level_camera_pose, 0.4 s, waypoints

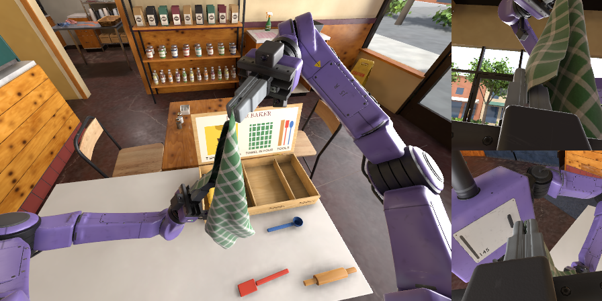R 18 149 231, -58 25 -78, -80 0 59, 3. L -49 390 264, 60 -77 23, 35 0 -94, 6. Base. Head 0 46. Camera 798, 0 72 70, 100 0 0
R504537308442525422420500559003 L488597316560423523535500406006 B500500500 E500500

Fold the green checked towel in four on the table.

R504537308442525422420500559005 L488597315560423523535500406000
